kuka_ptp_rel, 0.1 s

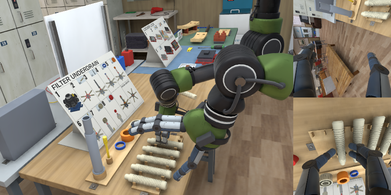R joints -29 -4 90 -28 -101 -51, 403 -91 45, 13 13 -98, 16 98 15, 31, tips 0 -25 145, 12 24 146, -12 24 146. L joints 1 -40 141 0 -84 -1, 356 225 246, 83 1 -56, -56 0 -83, 126, tips 0 75 145, 12 -74 147, -12 -74 147. Torso joints 754. Base. Camera 257 630 590, 24 -86 -45, -97 -22 -10

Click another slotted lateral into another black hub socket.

R: PTP_REL {A1 -0.06, A2 0.09, A3 -0.55, A4 0.05, A5 0.38, A6 0.27}
R: GRIP(31.3)
